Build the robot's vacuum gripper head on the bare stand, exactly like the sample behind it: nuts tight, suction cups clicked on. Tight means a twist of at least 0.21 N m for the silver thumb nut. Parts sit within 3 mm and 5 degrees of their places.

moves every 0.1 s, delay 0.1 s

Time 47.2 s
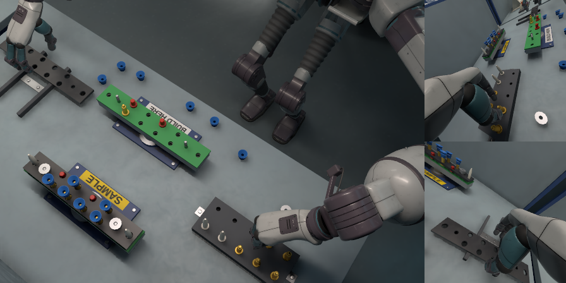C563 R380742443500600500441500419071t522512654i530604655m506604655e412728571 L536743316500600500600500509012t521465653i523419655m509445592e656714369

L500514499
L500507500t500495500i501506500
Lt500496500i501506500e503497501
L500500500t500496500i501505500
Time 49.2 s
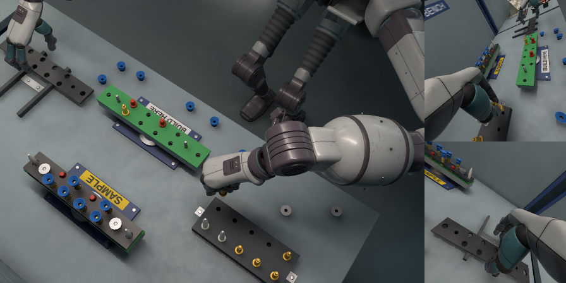C563 R380742443500600500441500419071t522512654i530604655m506604655e412728571 L506732345500600500600500509000t521457653i524430655m509445579e640710364

L458492540t503485496e464495493
L458493540e462495494
L458497540t503488497i501512496e461496496
L458498540499500501500t503493498i500508497e461495497
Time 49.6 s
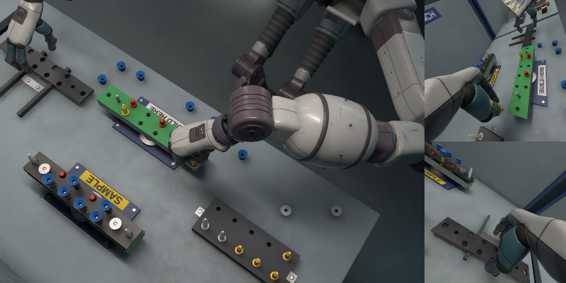C563 R380743443500600500441500419071t522512654i530604655m506604655e412728571 L489729362500600500600500509000t521456653i526430655m509445579e625708361

L459500540t503495498i500506498e460496498
L459501540t503493498i501508498e456498500
R499498500500500500500 L459499539t502494498i501506498e456495502
R500500500 L461500538e458495503
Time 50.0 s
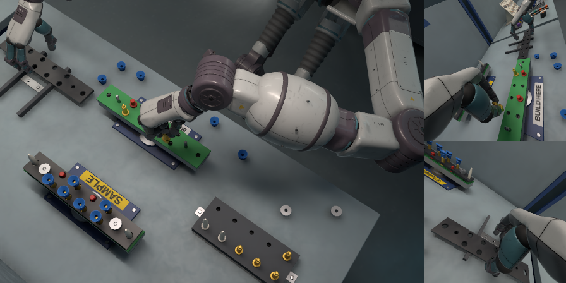C563 R380742443500600500441500419071t522512654i530604655m506604655e412728571 L471728378500600500600500509000t522457653i525430655m509445579e607706360

L466501534t502492498i501508497
L471502528t502491498i501509497
L481506518
L489509511
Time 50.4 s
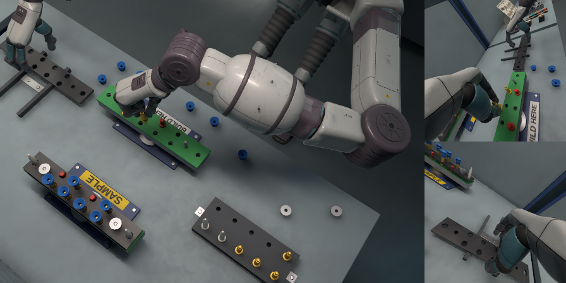C563 R380742443500600500441500419071t522512654i530604655m506604655e412728571 L458729392500600500600500509000t522457653i525430655m509445579e591705361

L496507505t501490497
hold
hold
Li501510497
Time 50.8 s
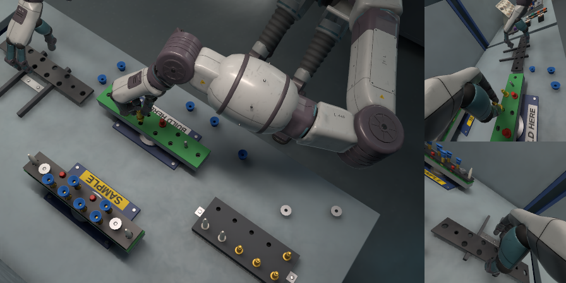C563 R380742443500600500441500419071t522512654i530604655m506604655e412728571 L456732393500600500600500509000t522457653i525429655m509445579e588706362

hold
hold
L499501499
L498502499
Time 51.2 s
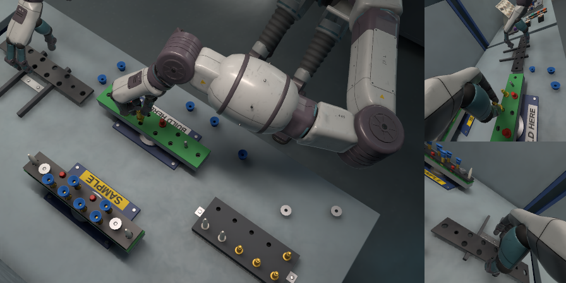C563 R380742443500600500441500419071t522512654i530604655m506604655e412728571 L456732393500600500600500509000t521457653i524429655m509445579e588706362

L496506498
L496509498
L498510498
L500510500
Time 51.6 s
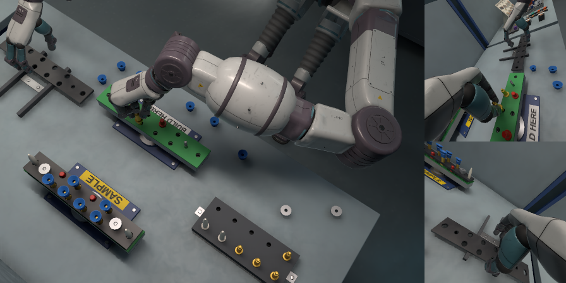C563 R380742443500600500441500419071t522512654i530604655m506604655e412728571 L455734393500600500600500509000t521457653i524429655m509445579e587708362

L501510500e502502500
L501509500t502493498i501508497
L500505500t500498499i500503499
Lt500501500i500499500
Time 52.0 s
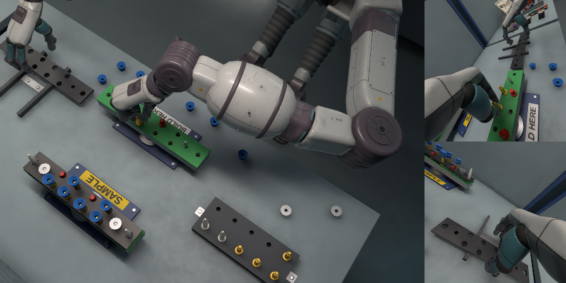C563 R380742443500600500441500419071t522512654i530604655m506604655e412728571 L455738393500600500600500509000t522457653i524430655m509445579e588709362

hold
Li500498500
Lt500501500
Lt500503500i499497500
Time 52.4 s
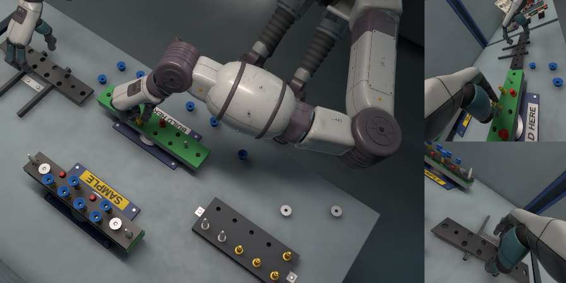C563 R380742443500600500441500419071t522512654i530604655m506604655e412728571 L455738393500600500600500509002t521458653i524428655m509445579e588709362

Lt500507500i499492500m500501503
Lt500507500i499492500m500500505
Lm500503507
Lt500501500m500501508
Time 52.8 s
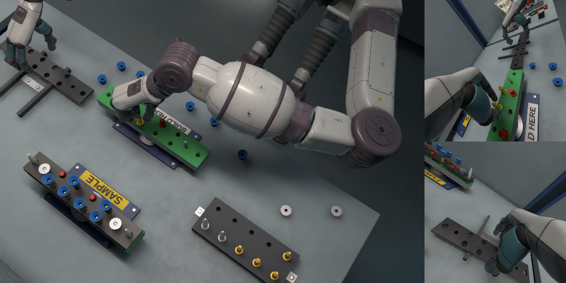C563 R380742443500600500441500419071t522512654i530604655m506604655e412728571 L455738393500600500600500509012t521465653i523420655m509445582e588709362

L500494500m500500506
L501487500m500499505
L502477499
L504471497m500500503
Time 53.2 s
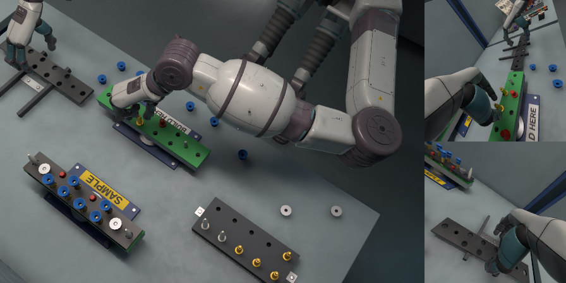C563 R380742443500600500441500419071t522512654i530604655m506604655e412728571 L455735393500600500600500509012t521465653i523419655m509446590e588708362

L513476488m499500503e512487498
L524487478
L534498468
L539504464
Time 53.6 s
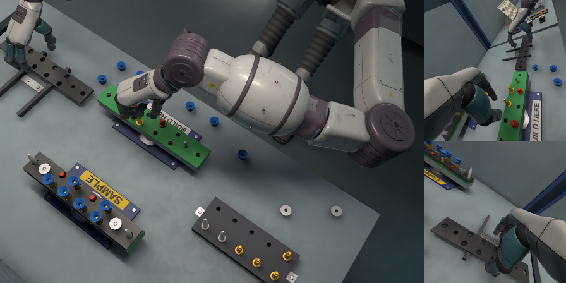C563 R380742444500600500441500419071t522512654i530604655m506604655e412728571 L462727387499600500600501509012t521465653i523419655m508446593e593704361

L541505462e544506497
L541504462e545504498
L541505463e543504500
L541506463e541505502
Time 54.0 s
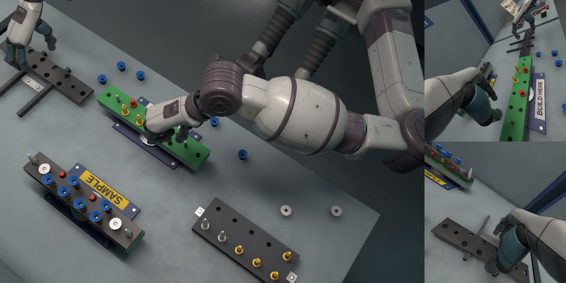C563 R380742443500600500441500419071t522512654i530604655m506604655e412728571 L479729371499600499600501509012t521465653i523419655m508446593e611707360

L541504462e541504504
L541505462e539504505
L541505462501499499500
L541506462
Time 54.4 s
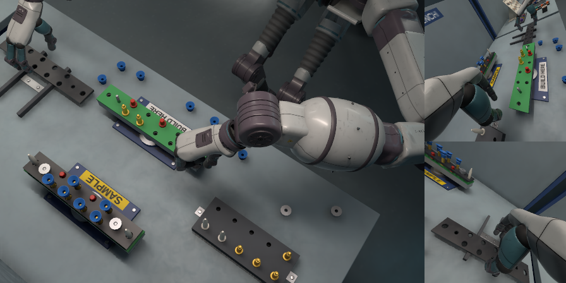C563 R380742443500600500441500419071t522512654i530604655m506604655e412728571 L496731355499600500600501509012t521465653i523419655m508446593e629709361

L541505462500500499500
L541505463e532501508
L541505463e529499508
L541504463e527500508
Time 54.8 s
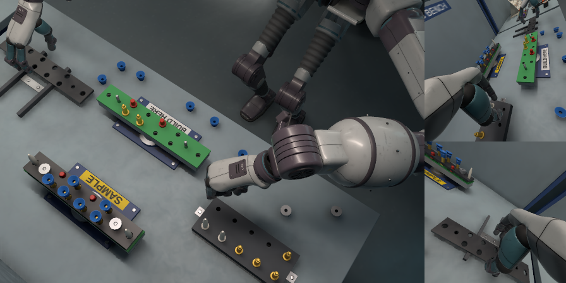C563 R380742443500600500441500419071t522512654i530604655m506604655e412728571 L513733339500600500600501509012t521465653i523419655m508446593e643711364

L541505462e524501508
L541505462e522502508
L540505463e518502507
L538505465e517500507
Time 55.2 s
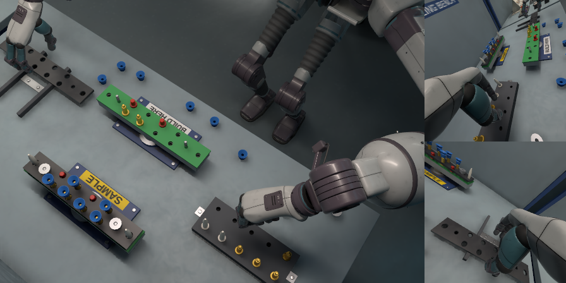C563 R380742443500600500441500419071t522512654i530604655m506604655e412728571 L530735323499600500600501509012t521465653i523419655m508446593e653711368

L534504469
L528504475500500499500
L521504481
L514503486
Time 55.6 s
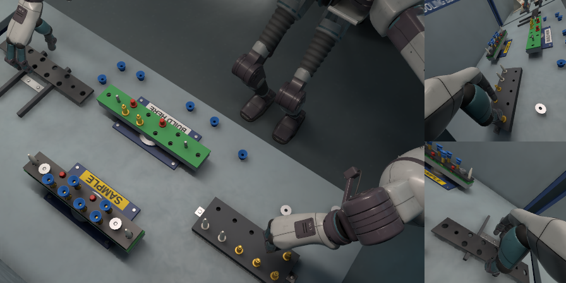C563 R380742443500600500441500419071t522512654i530604655m506604655e412728571 L544737311500600500600500509012t521465653i523419655m508446593e659712370

L508501492
hold
L500500500500500500500
hold
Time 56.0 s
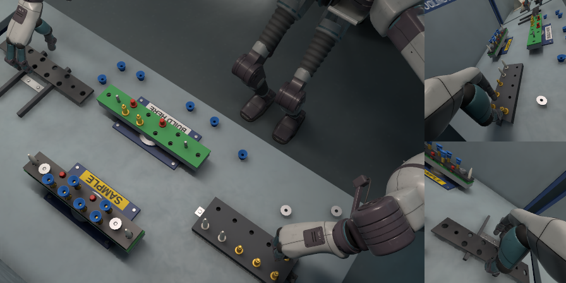C563 R380742443500600500441500419071t522512654i530604655m506604655e412728571 L547737308500600500600500509012t521465653i523419655m508446593e660712371

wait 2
L499505501
L499512501
L500521500
L500525499t500499500i500502500
